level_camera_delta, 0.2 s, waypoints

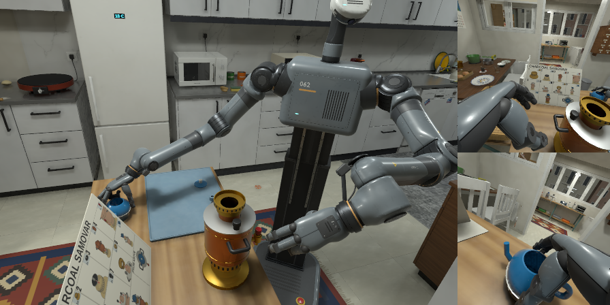R -414 732 882, -2 95 -32, -91 -15 -39, 96, tips 17 -13 122, 29 107 123, 6 107 125, -13 40 66. L 149 457 474, -38 77 51, 80 0 60, 60, tips 16 -9 124, 27 -85 125, 6 -86 124, -13 -41 66. Base. Camera 781, 2 47 88, 100 -5 0

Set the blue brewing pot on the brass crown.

R500501500500500500494t500510502i499491502m500496500r500500500 L500500500500500500501t500500500i500500500m500500501r500500499
